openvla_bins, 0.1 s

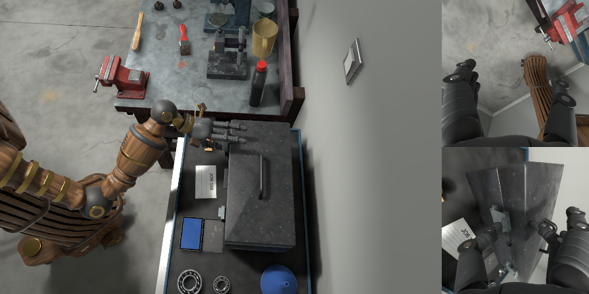R 15 -10 941, 76 38 52, 64 -31 -71, 44, tips 0 -32 145, 23 88 140, 0 30 146, -23 89 140. L -729 -594 1028, 0 44 90, 66 68 -33, 126, tips 0 76 145, 23 -74 147, 0 -74 147, -23 -74 147. Camera 1004, 0 -44 -90

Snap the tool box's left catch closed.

128 128 128 128 128 128 58 128 129 128 128 126 129 128 127 127 128 128 128 128 128 128 128 128 128 255 128 128 128 128 128 128 128 128 128 128 128 128
